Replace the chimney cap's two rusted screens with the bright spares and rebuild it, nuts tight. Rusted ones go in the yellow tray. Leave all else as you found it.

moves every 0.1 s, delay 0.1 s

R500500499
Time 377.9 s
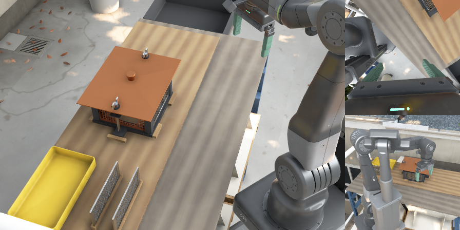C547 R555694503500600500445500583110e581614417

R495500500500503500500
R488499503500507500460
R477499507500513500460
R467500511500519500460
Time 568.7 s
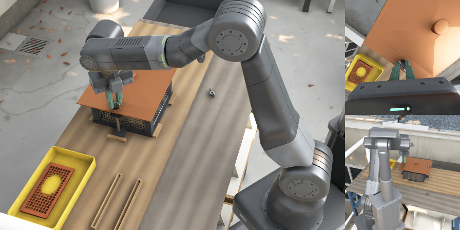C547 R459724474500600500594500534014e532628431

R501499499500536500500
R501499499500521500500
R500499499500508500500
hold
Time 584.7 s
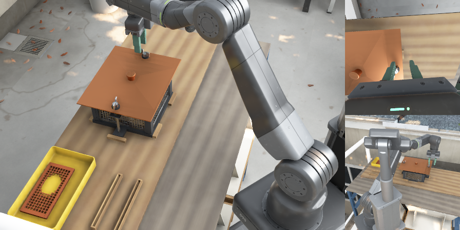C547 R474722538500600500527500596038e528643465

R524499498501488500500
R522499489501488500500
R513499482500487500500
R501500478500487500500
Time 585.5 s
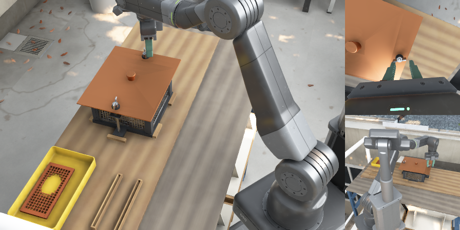C547 R480722531500600501491499600037e533637459

R497503498
R506506496
R507504496
R503501498500500501469
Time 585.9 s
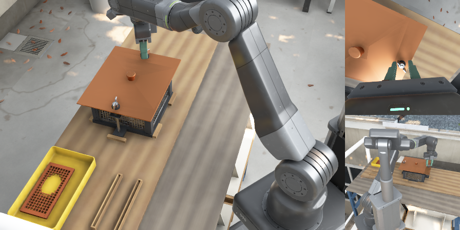C547 R477724530500600500487500599031e532638459

hold
hold
hold
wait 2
R500499499500524500500
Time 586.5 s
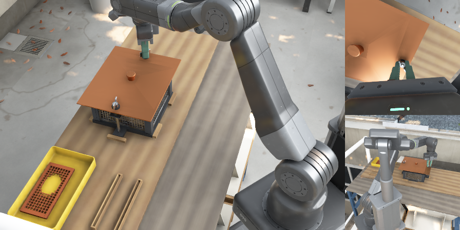C547 R478724530500600500487500599014e532637459

R500499499500547500500
R500499499500555500500
R500499499500555500500
R500499499500555500500
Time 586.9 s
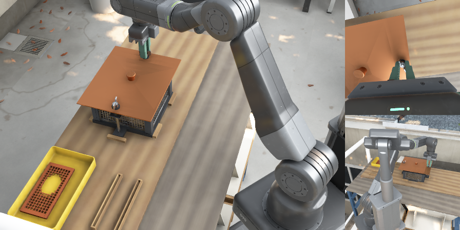C547 R478724529500600500550500587014e532637459

R501499499500555500500
R501499499500556500500
R501499499500556500500
R501499499500553500500
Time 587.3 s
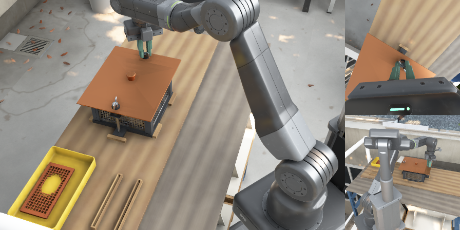C547 R478724529500600500598500522014e532637459

R501499499500549500500
R501499499500544500500
R501499499500537500500
R501499499500522500500
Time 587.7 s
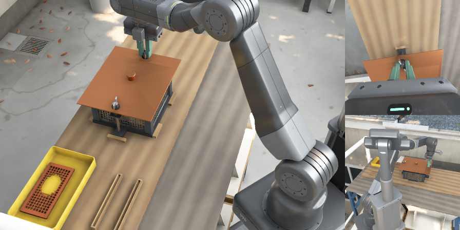C547 R478724529500600500590500455014e532638459

hold
R501499499500503500500
hold
R501499499500504500500
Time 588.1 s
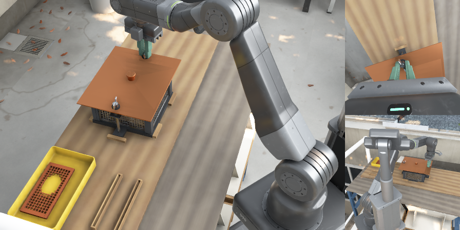C547 R478724529500600500584500445014e532637459

R501499499500516500500
R501499499500527500500
R501499499500521500500
R501499499500510500500
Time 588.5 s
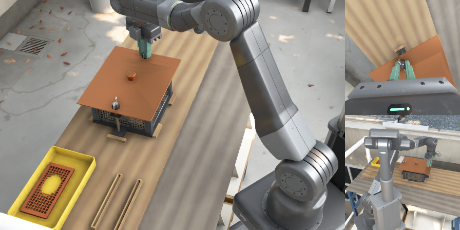C547 R478724529500600500569500428015e532637459

hold
hold
R501499499500502500517
hold
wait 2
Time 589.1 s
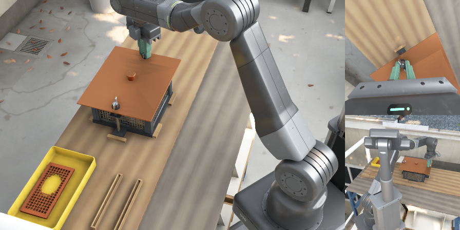C547 R478724529500600500567500426015e532637459

hold
hold
R500499499500501500500
hold
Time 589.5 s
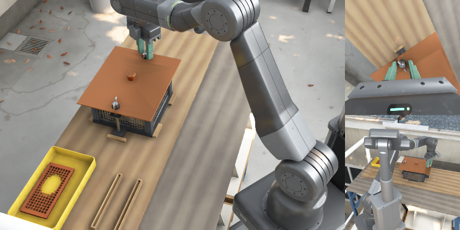C547 R478724529500600500566500425032e532637459

hold
R501490499
R500481499500498500500
R499478494500488500500
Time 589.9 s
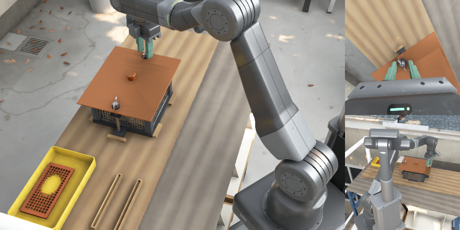C547 R478722529500600500566500425032e532637459

R497482489500478500500
R496486485500473500500
R495491482500472500500
R494494481500471500500
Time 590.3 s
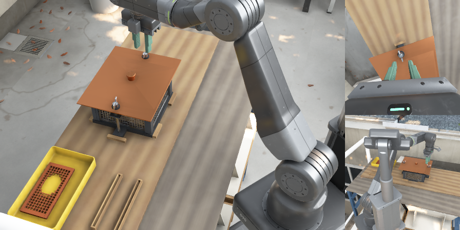C547 R476715525500600500586500450032e534635455

R494495482500471500500
R494496482500472500500
R495497482500472500500
R495497483500472500500
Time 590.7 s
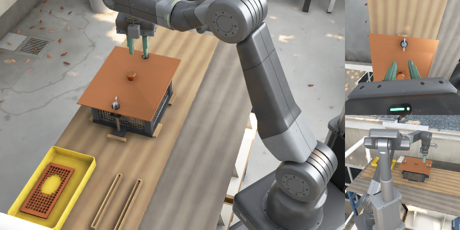C547 R474713517500600500600500490032e534632451

R495498483500471500500
R495498483500471500500
R495498483500472500500
R495499484500472500500
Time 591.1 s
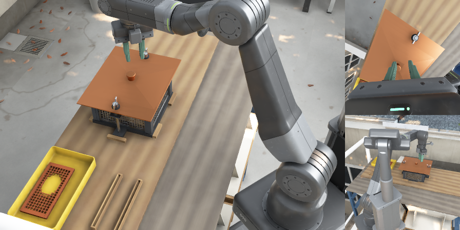C547 R471712510500600500594500533032e535630447

R495499484500472500500
R495499484500472500500
R496499484500472500500
R496499484500471500500
